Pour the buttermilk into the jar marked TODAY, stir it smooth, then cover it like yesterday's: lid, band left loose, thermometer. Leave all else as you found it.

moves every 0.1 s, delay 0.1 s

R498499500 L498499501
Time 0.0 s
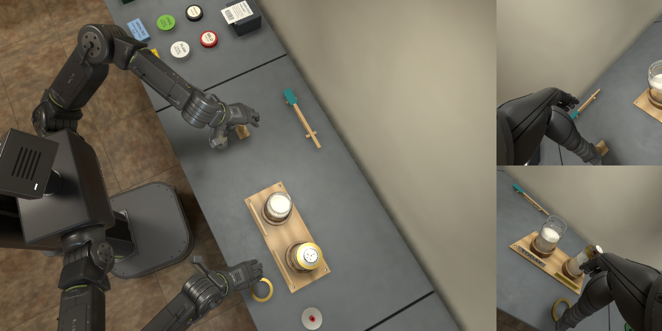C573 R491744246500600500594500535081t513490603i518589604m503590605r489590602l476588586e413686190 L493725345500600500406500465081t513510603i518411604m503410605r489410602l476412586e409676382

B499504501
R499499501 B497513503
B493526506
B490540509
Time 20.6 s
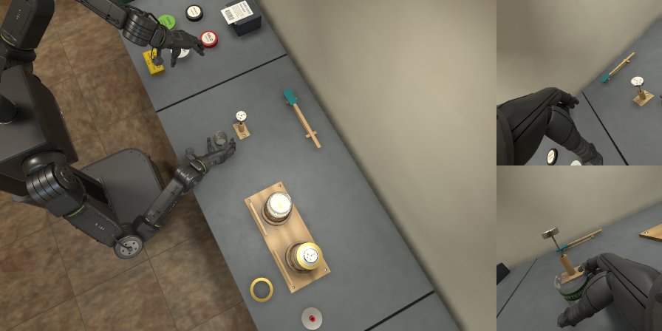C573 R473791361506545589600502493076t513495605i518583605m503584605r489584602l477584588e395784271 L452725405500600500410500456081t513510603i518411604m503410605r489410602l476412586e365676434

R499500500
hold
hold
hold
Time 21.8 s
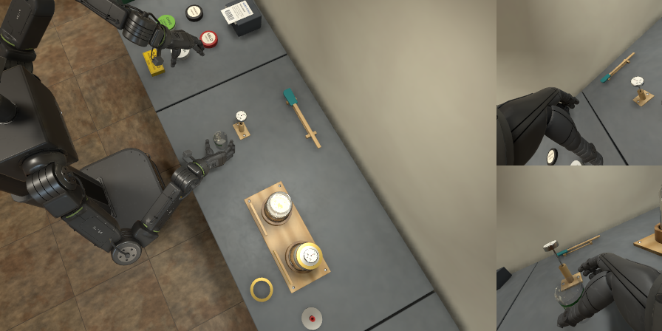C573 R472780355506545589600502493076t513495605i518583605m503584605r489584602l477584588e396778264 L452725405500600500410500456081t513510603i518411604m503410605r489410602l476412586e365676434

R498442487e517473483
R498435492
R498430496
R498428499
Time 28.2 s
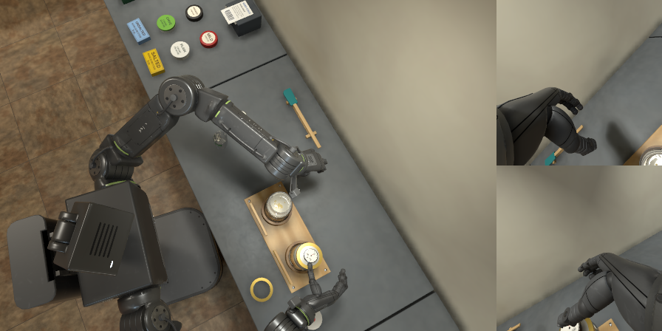C573 R549732246519545587598502478076t513495605i518583605m503584605r489584602l477584588e479758166 L545742322500600500406500467052t513493605i520429605m505428605r492466555l482467550e458685352

L516548558500497500500t500499500i500501500m500502500r499500500e506530519
L516547558500497500500t500493499i500505500m500505499e506532518
L515547559500497500500t500503500i500499500m500501500e506540520
L513547559500497499500t500502500e505542519
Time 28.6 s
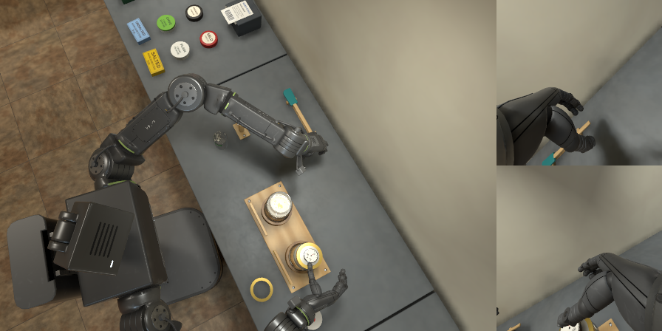C573 R549732246519545587598502478076t513495605i518583605m503584605r489584602l477584588e478758166 L550757339499600500407499464043t513488604i520433605m505432605r491466555l482467550e460695359

L512547560500496499500r501500500
L510547561m500499500
L509545559501497499500
L507542556501497499500
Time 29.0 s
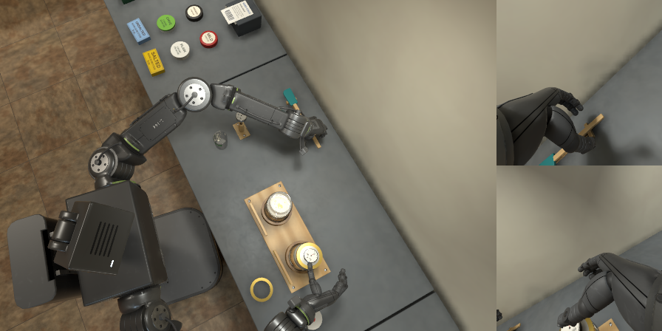C573 R549732246519545587598502478076t513495605i518583605m503584605r489584602l477584588e478758166 L555773359499600499408499460048t513491604i520430605m505431605r492466555l482467550e461710364

L506536548501497499500
L504527536
L502517522500498499500
L500508511
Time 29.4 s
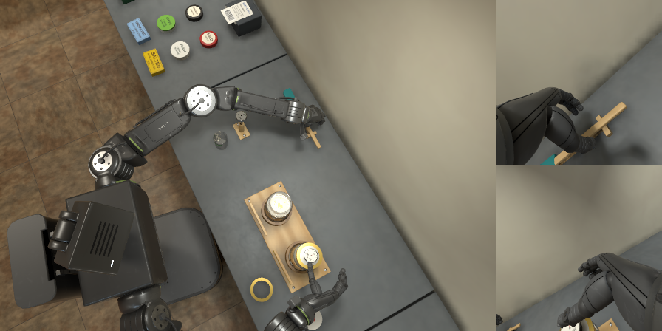C573 R549732246519545587598502478076t513495605i518583605m503584605r489584602l477584588e478758166 L557784373500600500409500458048t513491604i520430605m505430605r492466555l482467550e462720364

hold
hold
hold
hold
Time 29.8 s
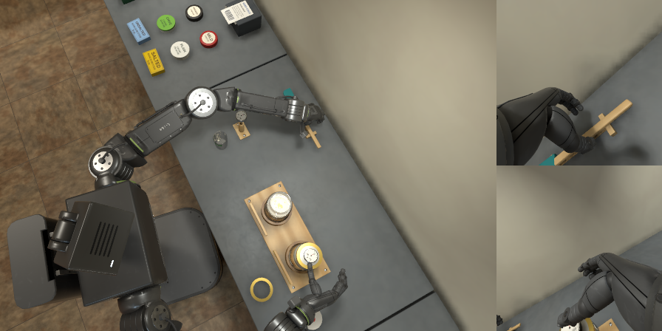C573 R549732246519545587598502478076t513495605i518583605m503584605r489584602l477584588e478758166 L557785374500600500410500457048t513491604i520430605m505430605r492466555l482467550e462721364

hold
L498498499
hold
hold
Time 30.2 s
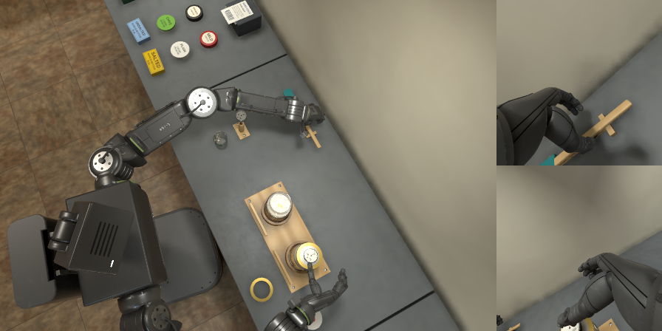C573 R549732246519545587598502478076t513495605i518583605m503584605r489584602l477584588e478758166 L557785374500600500410500457048t513491604i520430605m505430605r492466555l482467550e462721364

L498498500
hold
hold
hold
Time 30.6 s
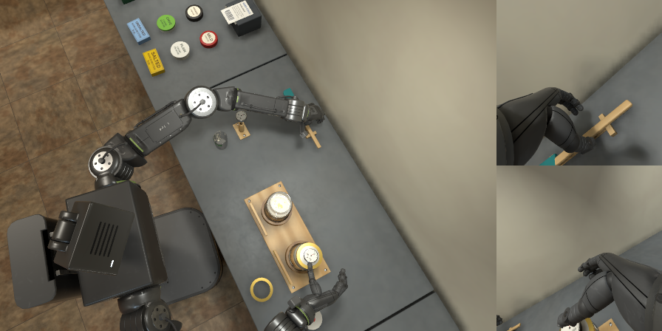C573 R549732246519545587598502478076t513495605i518583605m503584605r489584602l477584588e478758166 L557784374500600500410500457048t513491604i520430605m505430605r492466555l482467550e462721364

L498506500t500495500i500505500m500505500
L498514500i500511500m500510500
L498524499t500495500i500507500m500505500
L499528500t500496500i500505500m500505500
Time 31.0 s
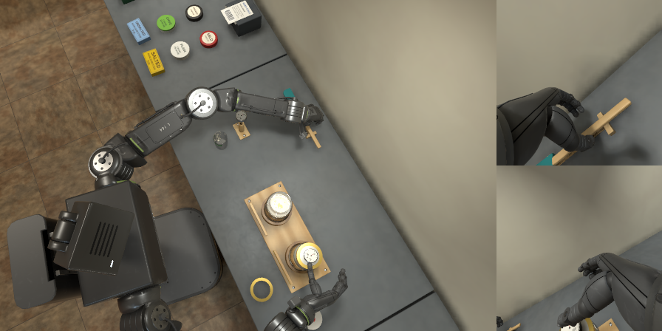C573 R549732246519545587598502478076t513495605i518583605m503584605r489584602l477584588e478758166 L557788374500600500410500457036t513486605i520439605m505438605r492466555l482467550e463723364

L498526500t500496500i500502500m500503500e507516492
L499518500t500496500i500502500
L498509499t499500500i500501500m500501500
Lt500491498i500505499m500505499r500500499l500500499
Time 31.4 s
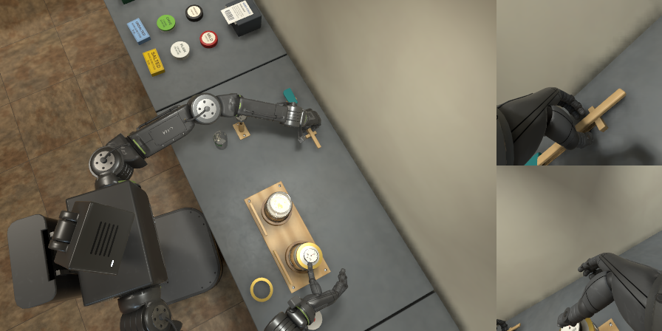C573 R549732246519545587598502478076t513495605i518583605m503584605r489584602l477584588e478758166 L557796374500600500410500457030t513483605i520440605m505440605r492466555l482467550e464727362

L498500500t500498500i500501500m500501500r499500500l500500501
Lt501493499i500503499m500503499l501500500
Lt500502501i500498501m500498501r500500501l500500501
L498499500500501500500t500500501i500502500m500502500
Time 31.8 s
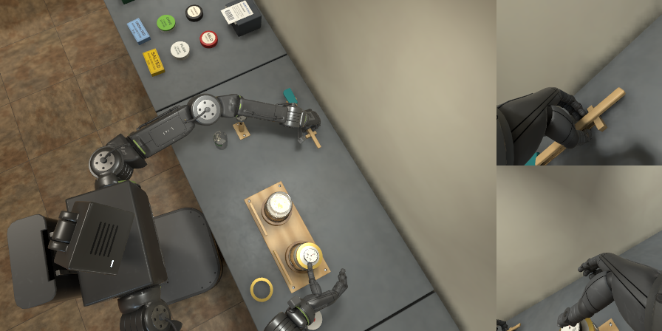C573 R549732246519545587598502478076t513495605i518583605m503584605r489584602l477584588e478758166 L557796374500600500410500457023t513478604i520442605m505442605r492466556l482467550e464727362

Lt500495501i500507501m500504501
Lt500495500i500505500m500505500
Lt500494500i500506500m500505500
Lt500495500i500504500m500506500
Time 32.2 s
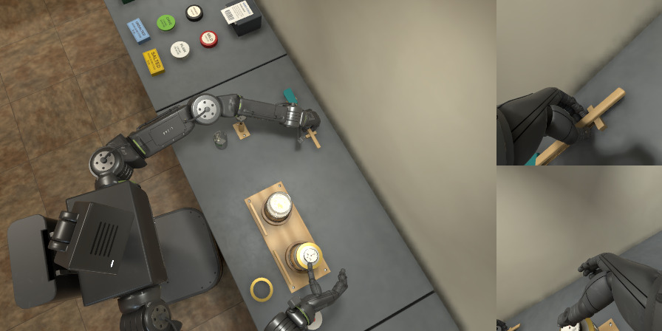C573 R549732246519545587598502478076t513495605i518583605m503584605r489584602l477584588e478758166 L557796374500600500409500458014t513474605i520448606m505447605r492466556l482467550e464727362

Lt500494498i500504499m500502499r500500499l500500499
Lt501486495i499508497m500505497r500500498l501500498
Lt502478491i498511495m499508495r500500497
Lm499509496l501500498
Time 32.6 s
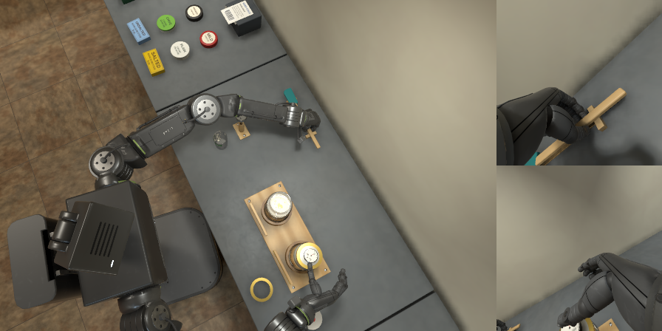C573 R549732246519545587598502478076t513495605i518583605m503584605r489584602l477584588e478758166 L557796374500600500409500458009t513471604i520450605m505449604r492466554l482467549e464727362

Lt503479491i498511496m499509496r500500498l501500498
Lt503478491i498512496m500510496r500500498
Lr500500498l500500498
Lr500500498l500500498
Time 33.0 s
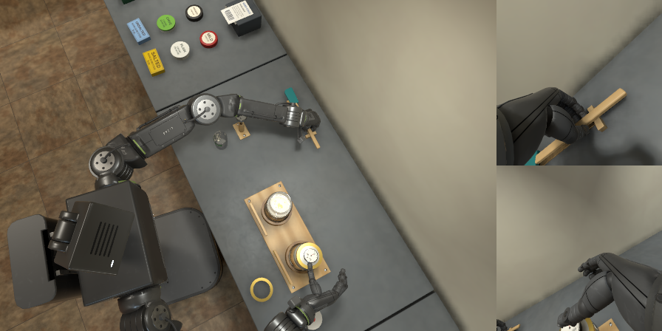C573 R549732246519545587598502478076t513495605i518583605m503584605r489584602l477584588e478758166 L557796374500600500409500458009t512471604i520450605m506449605r492466552l483467547e464727362

hold
Lr500500498l500500498
L499496500
L499491499
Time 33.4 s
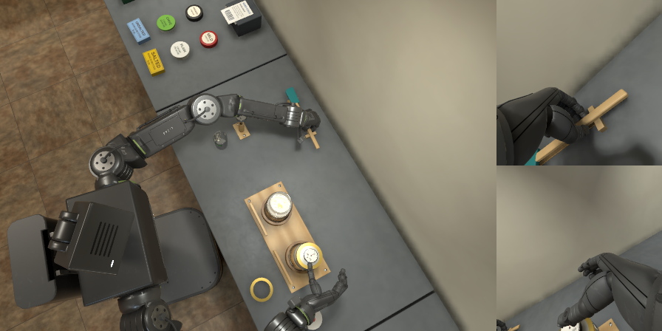C573 R549732246519545587598502478076t513495605i518583605m503584605r489584602l477584588e478758166 L557796374500600500409500458009t512471604i520451605m506449605r492466549l482467544e464727362

L498479499t504479491r499499498l500499499
L498467498
L496454494497501499500
L494446487493502499500e490470511
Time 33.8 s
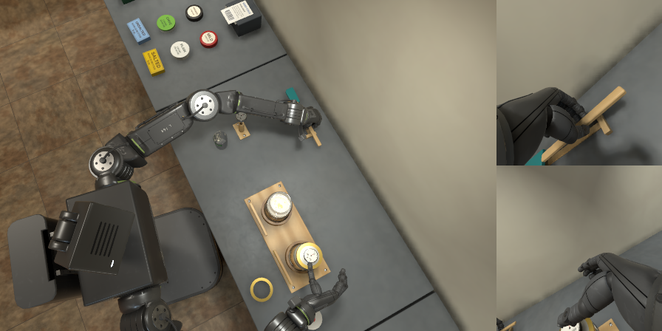C573 R549732246519545587598502478076t513495605i518583605m503584605r489584602l477584588e478758166 L557787373500600499409500458009t513471604i520450606m506449605r491466548l482466544e462721364

L491442476487503497500t503480492m499509495r500499499l500499499
L489441466481505496500
L486442457476506496500
L484443453474507495500
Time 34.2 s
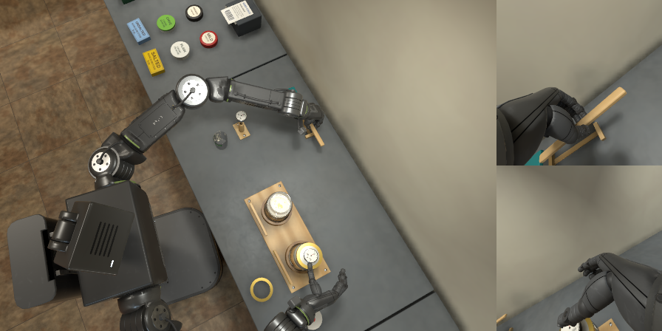C573 R549732246519545587598502478076t513495605i518583605m503584605r489584602l477584588e478758166 L554767363504598480407496463009t513471604i520450606m506449605r492465547l482465543e456712371

L482444452473508495500e480488516
L481445452472508495500
L480444452472508495500
L479445452471508495500
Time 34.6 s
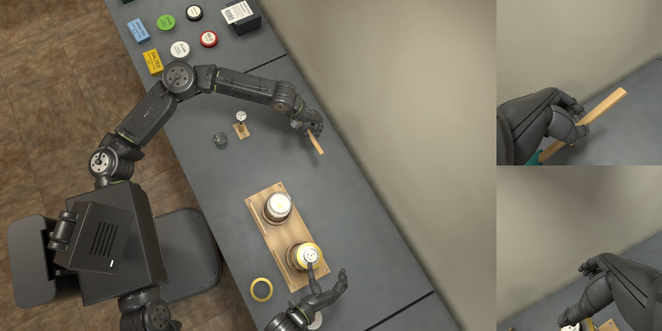C573 R549732246519545587598502478076t513495605i518583605m503584605r489584602l477584588e478758166 L548748346506587450404491473009t513471604i520450606m506449605r492465547l482465543e448708376

L478445452471508495500
L477445453471508495500
L477445454471508495500e488503508
L476445454471508494500
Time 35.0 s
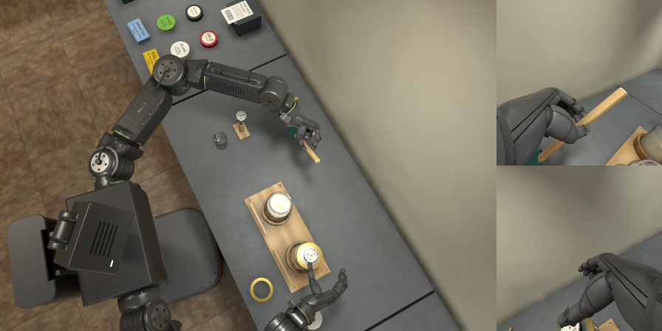C573 R549732246519545587598502478076t513495605i518583605m503584605r489584602l477584588e478758166 L540729329505565424402490485009t513471604i520450606m506449605r492465547l482465543e443709380

L475445454471508494500
L474446455471508495500
L473450455470508495500t504479492i497512495m499509496r500499500
L473457455470508495500
